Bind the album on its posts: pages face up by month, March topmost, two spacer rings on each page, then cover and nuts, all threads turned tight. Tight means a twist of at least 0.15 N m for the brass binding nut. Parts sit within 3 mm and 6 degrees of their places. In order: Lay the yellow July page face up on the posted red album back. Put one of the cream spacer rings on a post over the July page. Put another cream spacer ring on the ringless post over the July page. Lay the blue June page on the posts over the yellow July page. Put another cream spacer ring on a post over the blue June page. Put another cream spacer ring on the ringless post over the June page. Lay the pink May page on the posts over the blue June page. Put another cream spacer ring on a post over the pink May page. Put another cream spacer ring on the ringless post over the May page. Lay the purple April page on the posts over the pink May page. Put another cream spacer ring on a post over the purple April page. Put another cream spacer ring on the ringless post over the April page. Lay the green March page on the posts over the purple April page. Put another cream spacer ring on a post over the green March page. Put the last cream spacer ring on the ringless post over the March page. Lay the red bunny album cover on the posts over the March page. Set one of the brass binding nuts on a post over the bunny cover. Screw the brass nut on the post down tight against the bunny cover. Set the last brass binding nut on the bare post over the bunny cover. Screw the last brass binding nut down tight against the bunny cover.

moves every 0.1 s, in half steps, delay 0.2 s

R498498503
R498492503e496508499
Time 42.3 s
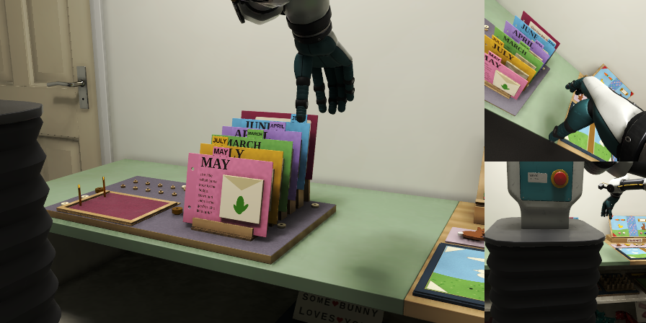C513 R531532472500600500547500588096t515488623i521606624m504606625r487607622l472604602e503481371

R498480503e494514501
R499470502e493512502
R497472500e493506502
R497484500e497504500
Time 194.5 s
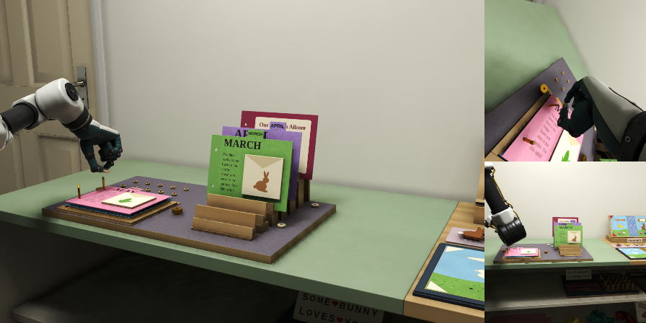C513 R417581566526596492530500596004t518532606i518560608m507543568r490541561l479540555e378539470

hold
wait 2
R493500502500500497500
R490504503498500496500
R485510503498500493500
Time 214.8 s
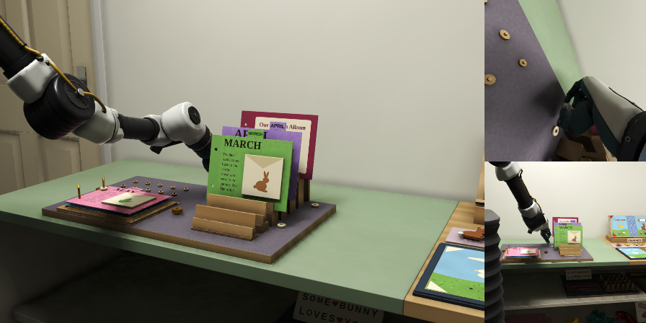C513 R491592571542590487530500595005t518532607i518560608m506543569r490541561l479540555e418531492

hold
R499476502
R499460502
R498462499
hold
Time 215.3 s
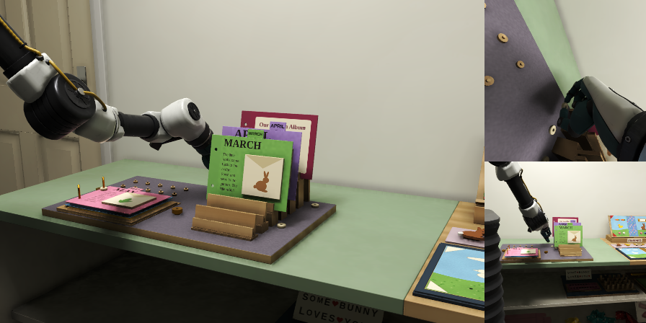C513 R492589571542590487530500595005t518532607i518560608m506543569r490541561l479540555e419531490

hold
hold
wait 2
B501504500
B504516500
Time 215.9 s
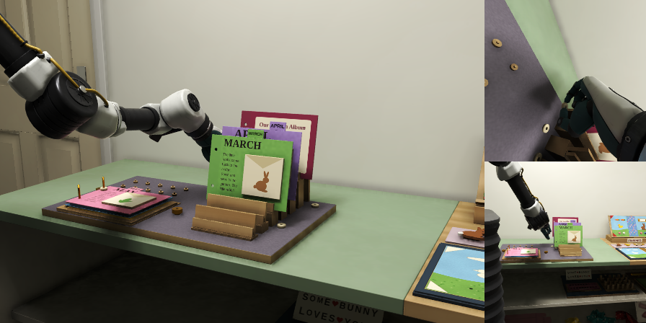C513 R492586571542590487530500595005t518532607i518560608m506543569r490541561l479540555e419530489

B508532500
B510544500
B511548500
B511544500
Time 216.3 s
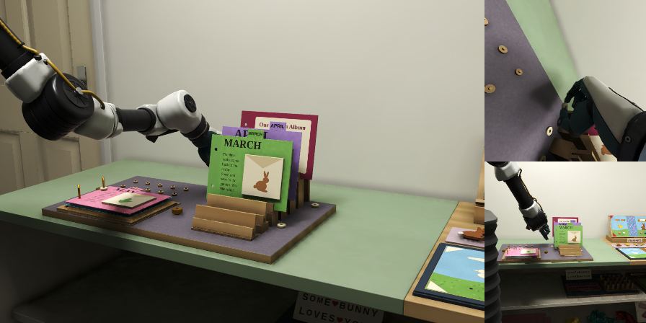C513 R485587574542590487530500595005t518532607i518560608m506543569r490541561l479540555e409531493

B508532500
B504515500
hold
hold
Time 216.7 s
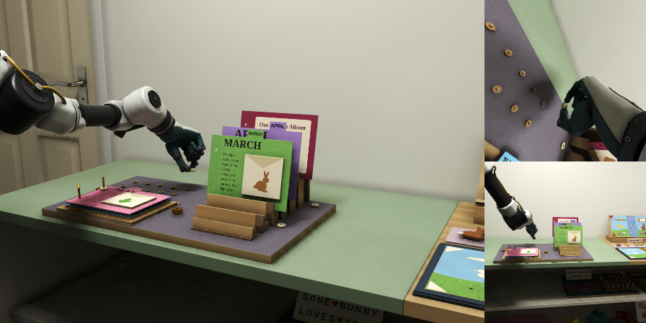C513 R466585582543589486530500595005t518532607i518560608m506543569r490541561l479540555e396530500

hold
hold
hold
hold
